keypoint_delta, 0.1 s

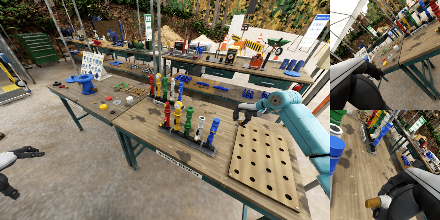R 386 434 463, 0 100 0, -22 0 98, 23, tips 15 28 124, 24 65 125, 6 66 125. L -431 390 180, -1 97 26, 3 26 -97, 96, tips 15 12 123, 21 -106 124, 4 -106 125. Base. Head -8 38. Camera 619, 0 61 79, 100 0 0

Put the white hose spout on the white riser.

R451475518497500514503500486t502514496i499494498m500494498 L500500500500500500500500500 E500500
